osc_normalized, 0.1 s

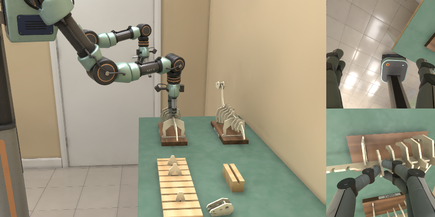R 586 -168 137, 9 16 -98, 42 89 18, 1, tips 0 -8 146, 12 10 147, -12 10 146. L 642 252 242, 0 0 -100, 0 -100 0, 126, tips 0 75 145, 12 -74 147, -12 -74 147. Base. Camera -89 -1280 568, 47 83 -30, 87 -49 1

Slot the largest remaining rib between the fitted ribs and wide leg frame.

[0.001, -0.001, 0.033, -0.001, 0.002, -0.021, 0.90, 0.000, -0.009, 0.001, 0.000, 0.011, 0.001, 0.000, 0.011, 0.001, 0.000, 0.000, 0.000, 0.000, 0.000, 0.000, -1.00, 0.000, 0.000, 0.000, 0.000, 0.000, 0.000, 0.000, 0.000, 0.000, 0.000, 0.000, 0.000]
